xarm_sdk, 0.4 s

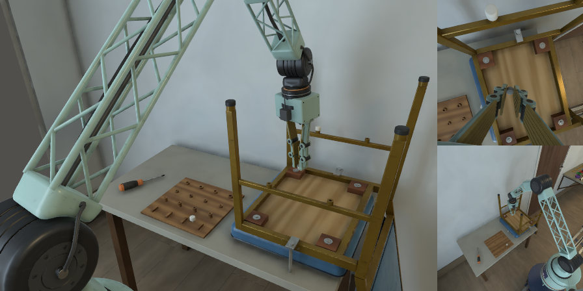R 513 -684 208, -4 -8 -100, -94 -34 7, 18. Base. Camera -447 -189 803, 87 -20 -44, -25 -97 -6
arm.set_servo_cartesian([513.5, -683.7, 208.0, 176.1, -3.5, -69.9])
arm.set_gripper_position(85)
base.move(0.0, 0.0, 0.0)

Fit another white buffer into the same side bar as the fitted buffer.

arm.set_servo_cartesian([469.1, -748.7, 237.2, 180.4, -3.5, -102.1])
arm.set_gripper_position(0)
base.move(0.2, 0.1, 0.0)
